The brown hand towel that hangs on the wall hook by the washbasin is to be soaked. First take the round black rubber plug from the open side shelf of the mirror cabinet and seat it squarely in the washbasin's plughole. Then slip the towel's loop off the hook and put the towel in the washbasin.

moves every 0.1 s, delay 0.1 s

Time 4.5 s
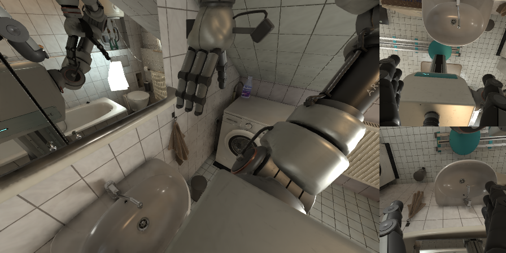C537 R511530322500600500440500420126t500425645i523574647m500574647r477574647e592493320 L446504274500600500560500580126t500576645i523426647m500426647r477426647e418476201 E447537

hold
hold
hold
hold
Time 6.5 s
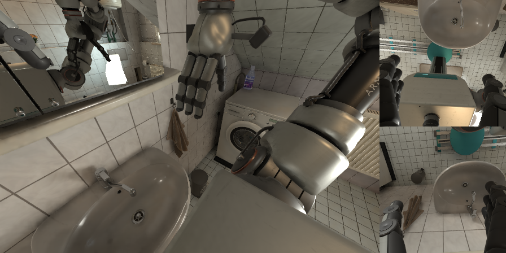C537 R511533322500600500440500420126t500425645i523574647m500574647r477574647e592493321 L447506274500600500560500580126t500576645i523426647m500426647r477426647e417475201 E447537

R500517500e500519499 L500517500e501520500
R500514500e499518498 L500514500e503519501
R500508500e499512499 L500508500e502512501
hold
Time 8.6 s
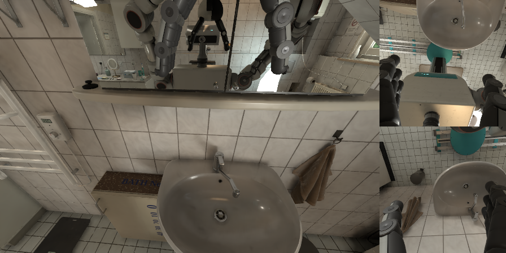C533 R586532269500600500400500507126t500425645i523574647m500574647r477574647e628495200 L511506297500600500600500494126t500576645i523426647m500426647r477426647e434477281 E504533

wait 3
Li500499500r500499500
Li500494497r500494497
Li500484492r500484492
Li500480489r500480489
hold
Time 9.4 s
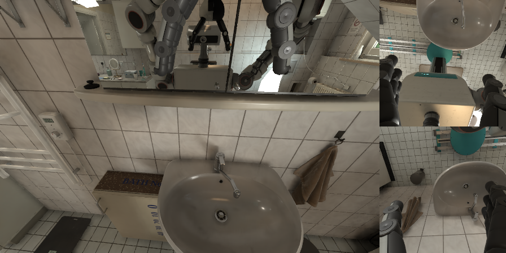C533 R586532268500600500400500507126t500425645i523574647m500574647r477574647e628495200 L511506297500600500600500493126t500576645i523420644m500426647r477420644e434477282 E504533

Li500487491r500487491
Li500490492r500490492
hold
hold
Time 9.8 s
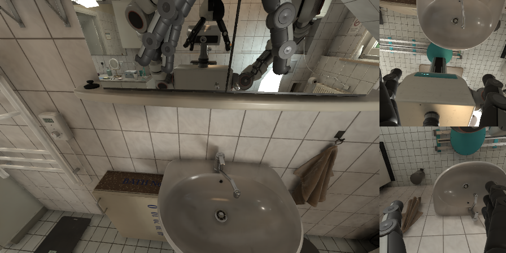C533 R586532268500600500400500507126t500425645i523574647m500574647r477574647e628495200 L511506297500600500600500493126t500576645i523402633m500426647r477402633e434477282 E504533

L488500504502501500500t500496500m500504500
L475500509504503499500t500490500m500510500
L462499513505504499500t500488500m500512500
L452499516506505499500t500489500m500511500e456506497
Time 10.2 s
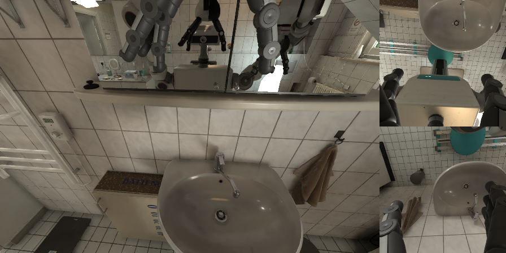C533 R586533268500600500400500507126t500425645i523574647m500574647r477574647e628495200 L505506299501600503600499491124t500572645i523398629m500430647r477398629e428478282 E504533

L449499518507506499500t500492500m500511500e452508495
L449499518507506499500t500493500m500511500e453511495
L450499518507506499500t500494500m500511500e454513494
L450499518507506499500t500494499m500511500e456516493
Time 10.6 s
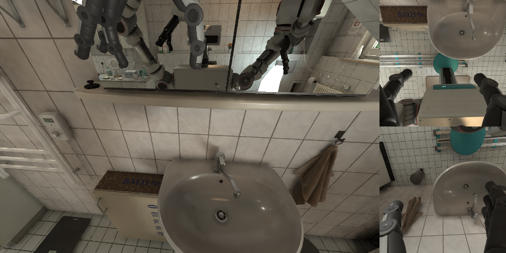C533 R586532268500600500400500507126t500425645i523574647m500574647r477574647e629495200 L484506306504599513598498482099t500561646i523398629m500444647r477398629e408481280 E504533

L449499518508505499500t500493499m500511500e458518493
L449499518508505499500t500492499m500511500e459520492
L449499518507506499500t500492500m500512500e462521491
L449500519507506499500t500491500m500512500e464522491
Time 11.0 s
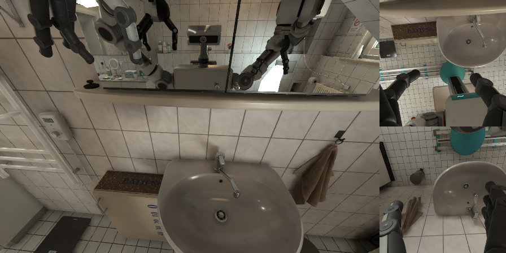C533 R586532268500600500400500507126t500425645i523574647m500574647r477574647e628495199 L461505315508597524596498474079t500553645i523398629m500457647r477398629e388490277 E504533

R500500500 L450500519507505499500t500491500m500506500e466523490
L450499518508505499500t500491500m500505500e469524489
L449499518508505499500t500491500m500504500e471525489
L449499518507506499500t500490500e474525490
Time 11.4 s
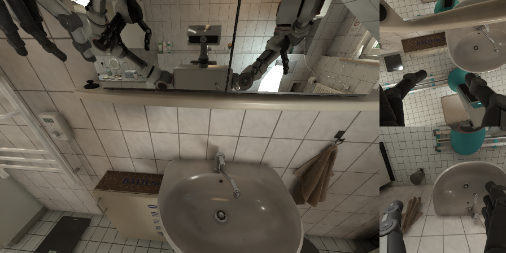C533 R586532268500600500400500507126t500425645i523574647m500574647r477574647e628495199 L439505323513593533594499465060t500544645i523398629m500467647r477398629e372500273 E504533

L449500519507506500500t500499500e476524490
L451502521508505500500t500492499i500502502m500515497r500502502e479523491
L456504527508505499500t500498500i500500499m500500499r500500499e482524493
L461508533509506498500t500495500m500498500e486522497
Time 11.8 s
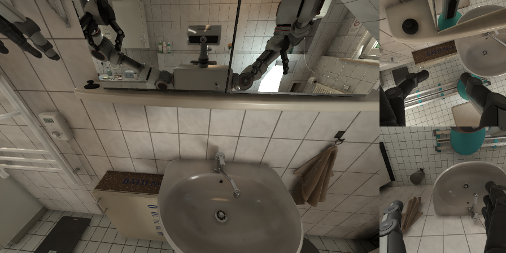C533 R586532268500600500400500507126t500425645i523574647m500574647r477574647e628495200 L416505332518589542590502457049t500538645i523398629m500472647r477398629e361512269 E504533

L472514541509507499500t500497500m500498500
L483518546508506499500t500496500i500498498m500496501r500498498
L492520547508505499500i500498498r500498498
L498520544508505499500t500498500
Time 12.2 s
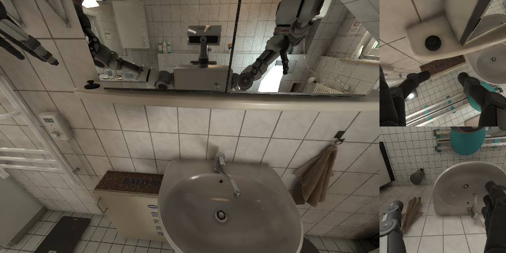C533 R586532268500600500400500507126t500425645i523574647m500574647r477574647e629495200 L403511350525583550585506448043t500534645i523401633m500473646r477401633e357520270 E504533

L500516535506504499500
L500510523504502499500i500498498r500498498
L501505511
Li500495495
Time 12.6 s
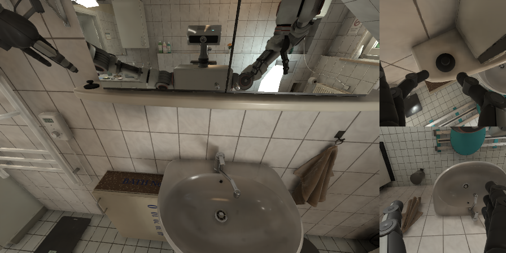C533 R586532268500600500400500507126t500425645i523574647m500574647r477574647e628495199 L402518365529578555582509444044t500532645i523402634m500470647r477402634e357525274 E504533

L501499500r500498498
Li500494495
L501501501t500497500m500503500r500494494
L504508505t500498499m500503499r500493494
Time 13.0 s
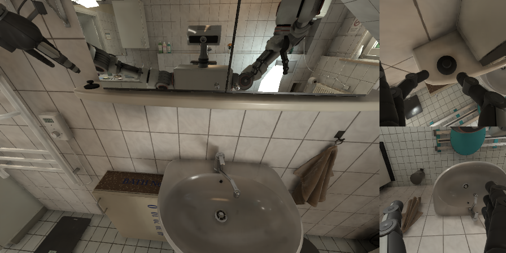C533 R586532268500600500400500507126t500425645i523574647m500574647r477574647e628495200 L402518366529578556582510444044t500532645i523402633m500470647r477405635e357525275 E504533

L508514510500501499500t500494499i500499499m500510498r500494495e500502501
L511518512t500496500i500499499m500503500r500494495
L511519512t500496500i500501500m500506499r500497497
L508516509501500500500t500500501i500499499m500499501r500497497
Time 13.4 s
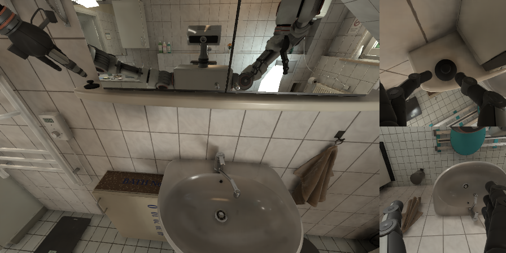C533 R586532268500600500400500507126t500425645i523574647m500574647r477574647e628495200 L405523370530577556582509443034t500528644i523399630m500476646r477400632e358525276 E504533

L504511505t500500501
L502509503m500498501
L501508502
L500505501t500499500
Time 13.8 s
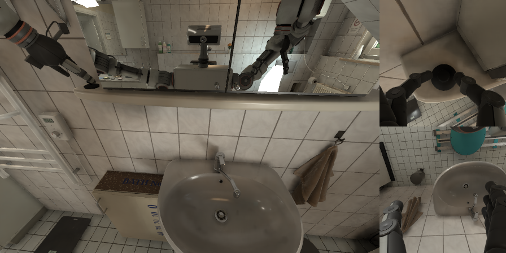C533 R586532268500600500400500507126t500425645i523574647m500574647r477574647e628495200 L408529373530577556582510443034t500527645i523397629m500476647r477398629e357527277 E504533

hold
hold
Lt500496500m500503500
Lt500494500m500505500
Lm500505500
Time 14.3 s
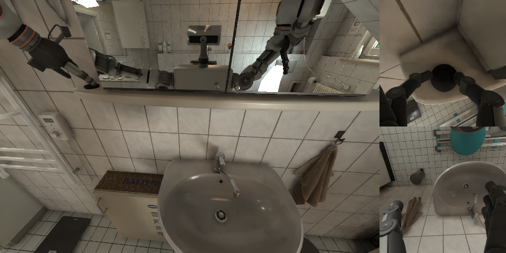C533 R586532268500600500400500507126t500425645i523574647m500574647r477574647e628495200 L407530373530577556582510443033t500526645i523397629m500476647r477398629e357528277 E504533

Lt500494500m500505500
Lt500494500m500505500
Lt500494500m500505500
Lt500494500m500505500
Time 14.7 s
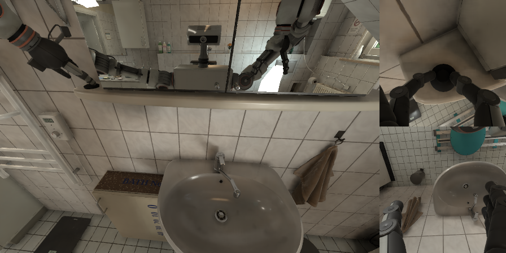C533 R586532268500600500400500507126t500425645i523574647m500574647r477574647e628495200 L407530373530577556582510443021t500520645i523397629m500482647r477398629e357528277 E504533

Lt500496498m500506498r500501501
Lt500492496i500505504m500513494r500505504
Lt500488494i500506505m500520491r500506505
L500499500i500506505m500520491r500506505
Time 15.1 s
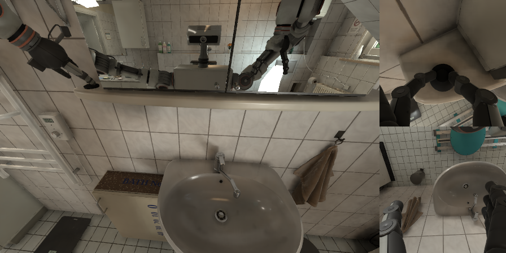C533 R586532268500600500400500507126t500425645i523574647m500574647r477574647e628495200 L407530373530577556582510443017t500518645i523398630m500483647r477399630e357528277 E504533

L500493499t500487495i500506505r500506505
L499487498i500506505r500506505
L498485497i500507505r500507505
L497487495i500507505r500507504
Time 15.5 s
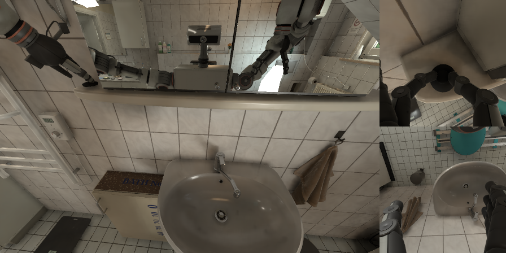C533 R586532268500600500400500507126t500425645i523574647m500574647r477574647e628495199 L407528372530577556582510443015t500517645i523405636m500484646r477406636e358527277 E504533

L498492496r500506504
Li500505503r500507504
Li500503502r500507504
Lr500505502
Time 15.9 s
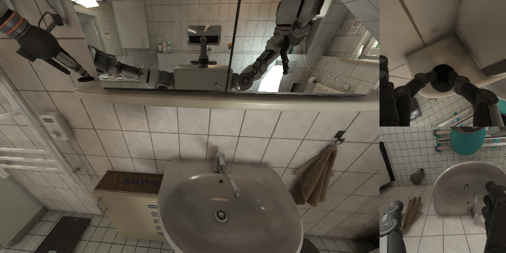C533 R586532268500600500400500507126t500425645i523574647m500574647r477574647e628495200 L407524371530577556582510443015t500517645i523412641m500484646r477413641e358526277 E504533

L500500499i500502501r500504502
L501500488
L503500474i500501500r500504502
L505500460i500501500r500503501
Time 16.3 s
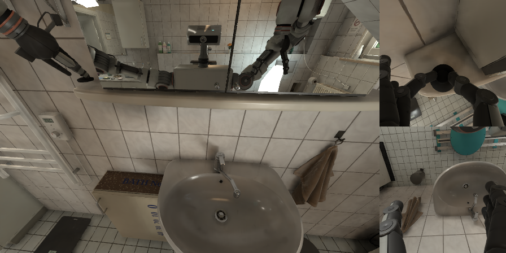C533 R586532268500600500400500507126t500425645i523574647m500574647r477574647e628495199 L407524369530577556582510443015t500517645i523415642m500484646r477419644e357526275 E504533

L507500451i500502501e486509475
L511501447i500504502r500501500e487509475
L516502447e489510479
L522505451e493507485
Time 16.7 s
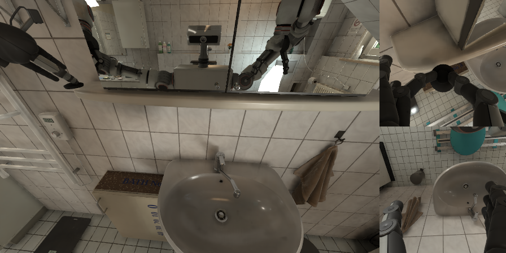C533 R586532268500600500400500507126t500425645i523574647m500574647r477574647e628495200 L410524349530576557582510444015t500517645i523417643m500484646r477422645e351531265 E504533

L528507455e496504490
L535509460i500502501e499498495
L540511465499501500500e503492501
L546514472e507485506
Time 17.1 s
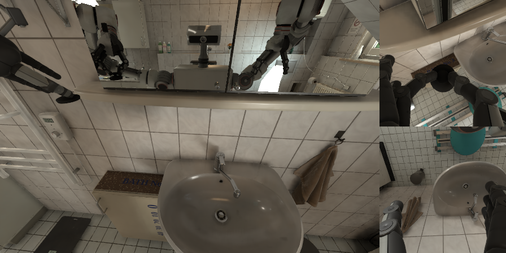C533 R586532268500600500400500507126t500425645i523574647m500574647r477574647e628495200 L422527329530576557582510444015t500517645i523419644m500484646r477422645e349533260 E504533

L549515480499501500500
L551515486
L553516491499501500500
L553517493e526466523
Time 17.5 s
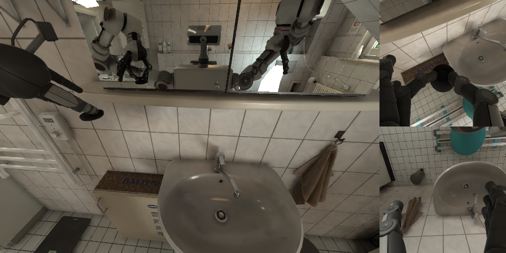C533 R586532268500600500400500507126t500425645i523574647m500574647r477574647e628495200 L443533319529577557582511443015t500517645i523421645m500484646r477422645e354524265 E504533

L553517493e530465523
L552518493e535466524
L552520493e540467525
L550524493e543470525
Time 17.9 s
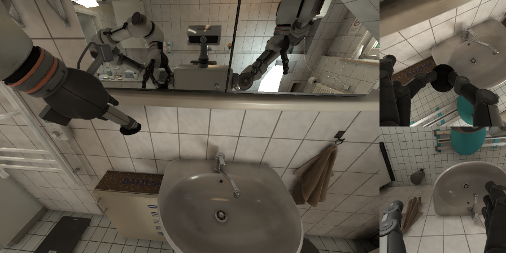C533 R586532268500600500400500507126t500425645i523574647m500574647r477574647e628495200 L466541316529577556582511443015t500517645i523421645m500484646r477422645e367509276 E504533

L547529493e546473524
L543533492500501500500e548476523
L540537491e550480523
L535542491e552486522
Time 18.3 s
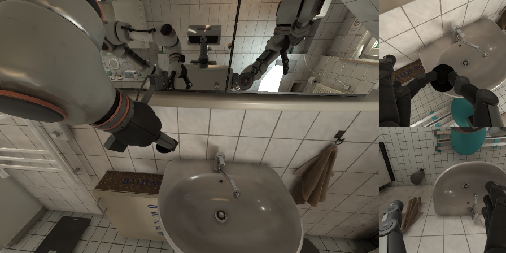C533 R586532268500600500400500507126t500425645i523574647m500574647r477574647e628495199 L486554313529577556581511443015t500517645i523421645m500484646r477422645e388496286 E504533

L531545491e553490521
L525548492e553495522
L520550492e553501522
L515552491e554508523
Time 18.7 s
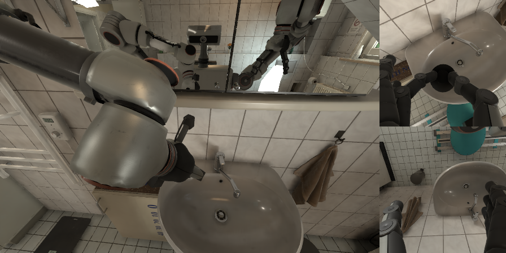C533 R586532268500600500400500507126t500425645i523574647m500574647r477574647e628495200 L500573309529577556581511443015t500517645i523421645m500484646r477422645e411491296 E504533

L512553491e554514523
L510553492e554521524
L510553492e554529524
L510553494500501500500e552536523
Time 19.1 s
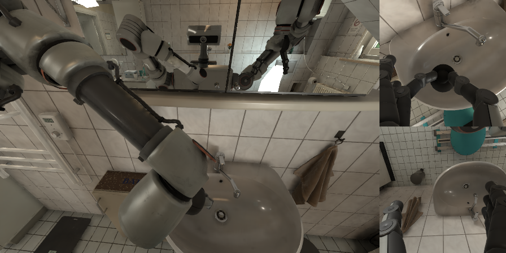C533 R586532268500600500400500507126t500425645i523574647m500574647r477574647e628495200 L506597305530577556581511442015t500517645i523421645m500484646r477422645e436497306 E504533

L511553496e548541520
L512551499e542543517
L514549502e536544514
L515547506e528545512
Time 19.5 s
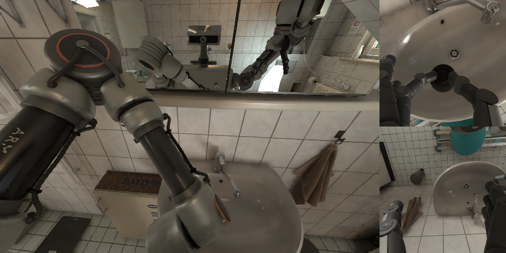C533 R586532268500600500400500507126t500425645i523574647m500574647r477574647e628495199 L511621304530577556580511442015t500517645i523421645m500484646r477422645e457515315 E504533

L516545509e513552516
L517543512e501558517
L517543514e497556514
L517542515e500547508
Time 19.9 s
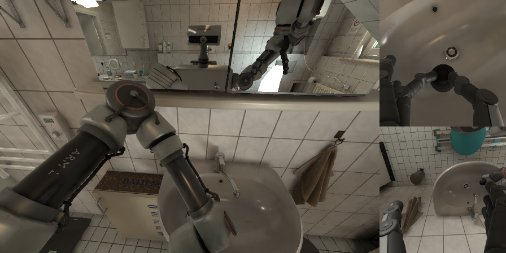C533 R586532268500600500400500507126t500425645i523574647m500574647r477574647e628495200 L518641307530577556581511442015t500517645i523421645m500484646r477422645e464538322 E504533

L517539515e496547506
L514531512e495538504
L509522509
L504510505
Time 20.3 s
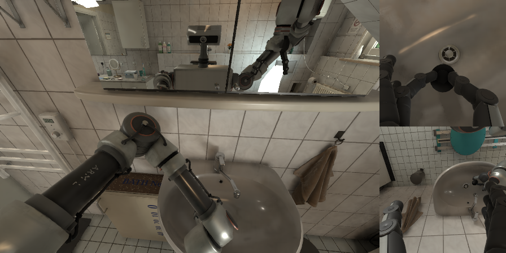C533 R586533268500600500400500507126t500425645i523574647m500574647r477574647e628495199 L526658313530577556581511442015t500517645i523421645m500484646r477422645e464558325 E504533

L501502501
hold
hold
L506506508
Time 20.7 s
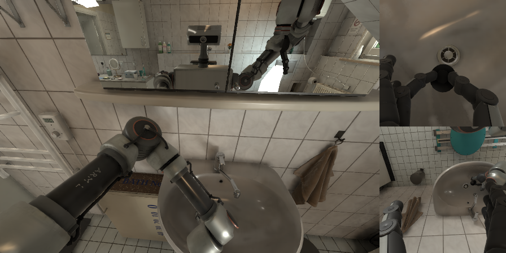C533 R586532268500600500400500507126t500425645i523574647m500574647r477574647e628495200 L527661314530577556580511442015t500517645i523421645m500484646r477422645e464560324 E504533

L514512515e498515500
L519516520e495524500
L520518522e500522498
L517518521
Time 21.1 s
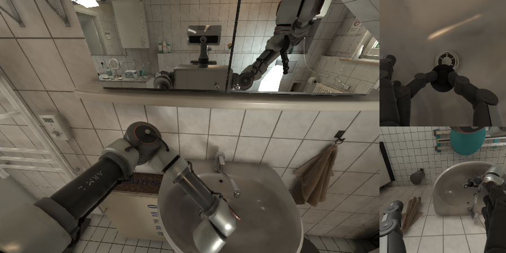C533 R586532268500600500400500507126t500425645i523574647m500574647r477574647e628495200 L532665320530578556581511442015t500517645i523421645m500484646r477422645e463566324 E504533

L514516516
L508514508501500500500
L502513502e497517498
L500511501500500500500e493518499
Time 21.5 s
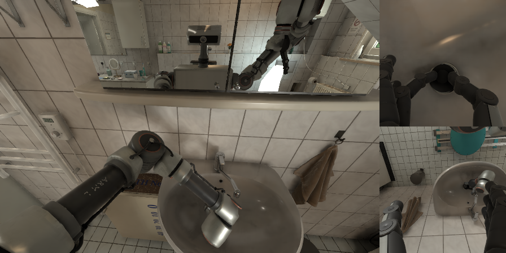C533 R586532268500600500400500507126t500425645i523574647m500574647r477574647e628495199 L538673327529577556581511442015t500517645i523421645m500484646r477422645e466572323 E504533

L499509500e494514499
L500505500e497508499
Le498503500
hold
